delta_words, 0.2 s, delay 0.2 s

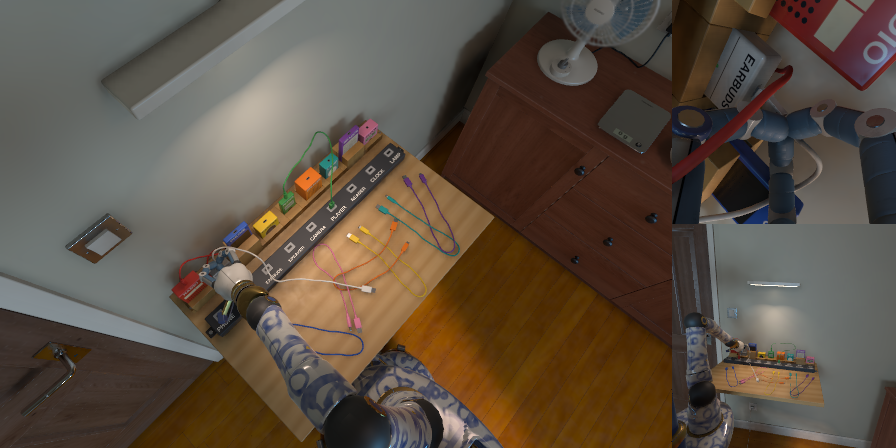R -298 965 297, -61 52 60, -41 -85 32, 0, tips 0 -5 131, 6 6 134, -10 3 135. Base. Camera 1052, 0 92 39, 100 0 0

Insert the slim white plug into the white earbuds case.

R left 5 down 8 away 1 tipaway 0 open 23t500516485i472482468m529486468 B500500500
